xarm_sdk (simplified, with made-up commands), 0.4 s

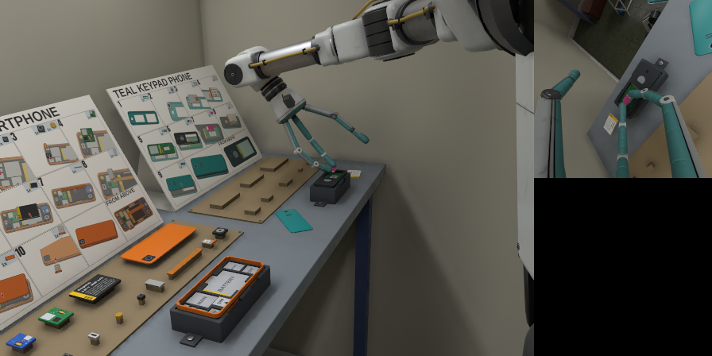R 253 -737 68, -63 14 -77, 75 -17 -64, 74, tips 0 -96 200, 15 9 202, -14 7 201. Base. Camera 204 380 431, 17 -93 -33, -99 -17 -4
arm.set_servo_cartesian([253.5, -737.1, 68.1, -140.0, 0.2, 77.2])
arm.set_gripper_position(357)
arm.move_thumb(0.0, -96.5, 200.0)
arm.move_index(14.9, 9.1, 202.1)
arm.move_middle(-13.9, 6.9, 201.4)
base.move(0.0, 0.0, 0.0)

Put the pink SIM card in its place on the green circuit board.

arm.set_servo_cartesian([254.2, -737.2, 65.7, -140.4, 0.0, 73.7])
arm.set_gripper_position(342)
arm.move_thumb(0.0, -96.1, 200.1)
arm.move_index(12.5, 8.4, 201.5)
arm.move_middle(-11.5, 6.5, 200.8)
base.move(-0.1, 0.0, 0.0)
